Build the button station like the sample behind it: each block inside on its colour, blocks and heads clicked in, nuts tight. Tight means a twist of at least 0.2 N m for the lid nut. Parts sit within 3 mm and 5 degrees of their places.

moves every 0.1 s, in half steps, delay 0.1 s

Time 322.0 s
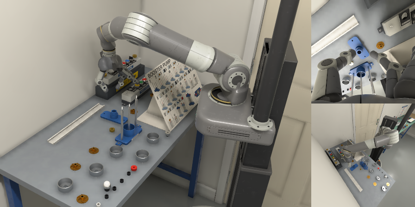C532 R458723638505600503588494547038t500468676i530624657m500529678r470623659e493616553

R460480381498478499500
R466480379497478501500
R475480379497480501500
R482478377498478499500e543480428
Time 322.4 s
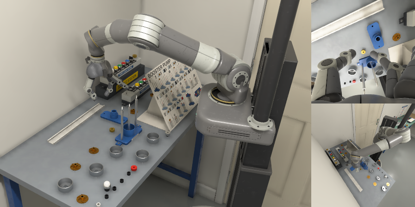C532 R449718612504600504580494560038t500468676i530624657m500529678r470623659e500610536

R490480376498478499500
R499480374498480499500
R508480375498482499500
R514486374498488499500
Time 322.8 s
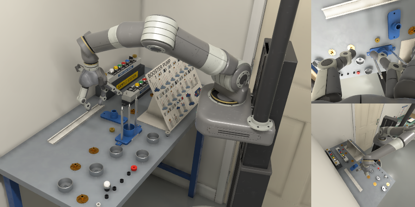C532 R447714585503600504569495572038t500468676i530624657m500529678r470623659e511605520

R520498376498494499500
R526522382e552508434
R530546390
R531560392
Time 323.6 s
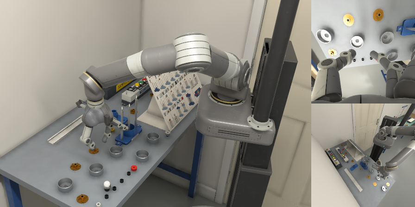C532 R459727534503600504564495576038t500468676i530624657m500529678r470623659e534609493

R536552411e545534455
R529544425e538532464
R524536443
R515532465
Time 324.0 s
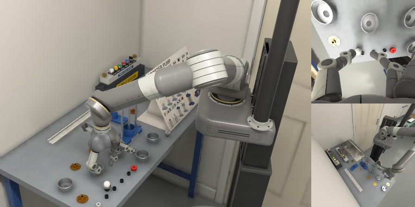C532 R467738514503600504564495576038t500468676i530624657m500529678r470623659e544617483

R508528481
R502516492
R501504498
hold
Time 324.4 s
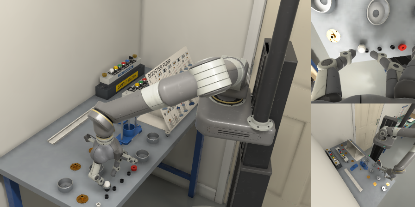C532 R469744509503600504564495576038t500468676i530624657m500529678r470623659e545620481

hold
R500508500
R498518499
R498526499
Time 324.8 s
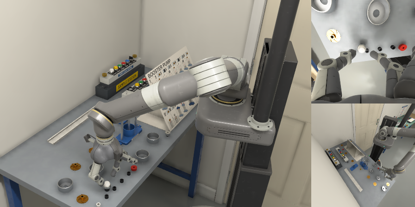C532 R469744509503600504564495576038t500468676i530624657m500529678r470623659e545620481

R500528500
R501526503
R500520500
R500514500
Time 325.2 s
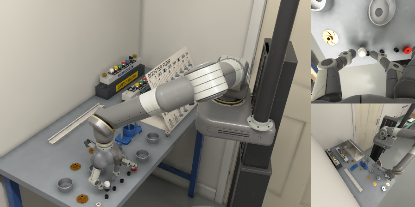C532 R469750509503600504564495576038t500468676i530624657m500529678r470623659e543624480

R500508500
hold
hold
Rt500504500m500496500r500502498
Rm500495500
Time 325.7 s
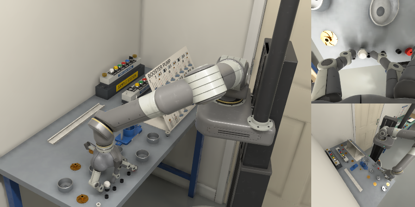C532 R469752508503600504564495576038t500468676i530624657m500529678r470623659e542625480

Rt500504500
Rt500504500m500495500r500502498
Rt500504500m500495500
Rt500504500m500495500
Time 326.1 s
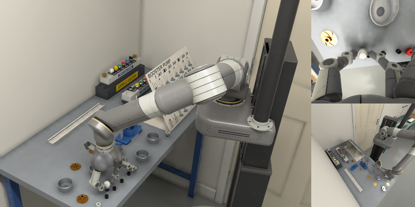C532 R469752508503600504564495576029t500472676i530624657m500524678r470622659e542625480

Rt500501500m500498500
Rt500504499i500498502m500493498r500501499
Rt500507497i500495505m500487495r500497503
Rt500509497i500493506m500486495r500493506
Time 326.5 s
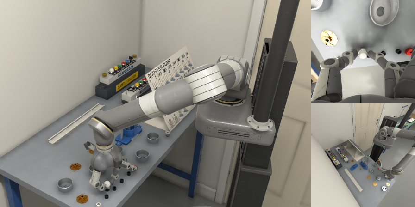C532 R469752508503600504564495576025t500474676i530624657m500522678r470621660e543625480

R501498503t500510497i500492506m500486495r500492507
R501482503i500492506m500486495r500492506
R498462506i500492506r500494505
R495446524i500492505r500496503
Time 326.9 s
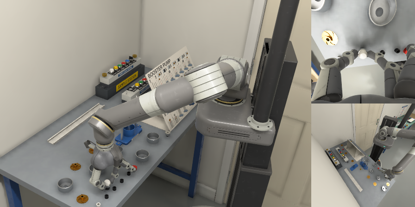C532 R469750509503600504564495576023t500475675i530614665m500521678r470611668e543624480

R488438545i500492505
R481430569i500492505r500498501e483456528
R477428587i500492505r500499501
R477426595i500492505
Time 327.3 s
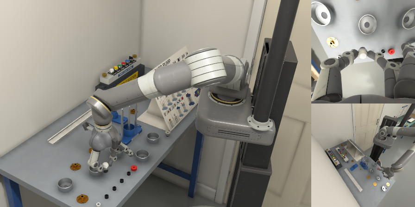C532 R466735520503600503564496576023t500475675i530605671m500521678r470607671e542615485

R477424600i500493503r500498501
R478424598r500499501
R480426598
R481430601i500498501r500498501
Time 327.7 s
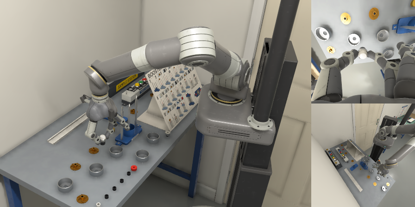C532 R461719542503600503564496576023t500475675i530596675m500521678r470607671e535604496

R482436605r500499500
R484450612e464480554
R489468618500504500500r500498501
R492496619500510500500r500495503
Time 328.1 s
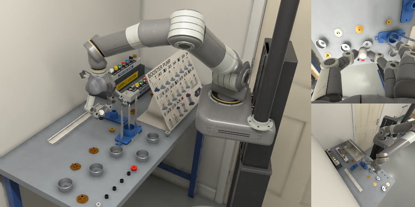C532 R457706566503600503565496576023t500475675i530595676m500521678r470605671e528596508

R496518622502518501500
R502530622502520501500
R507532619500522500500
R511532621500522500500
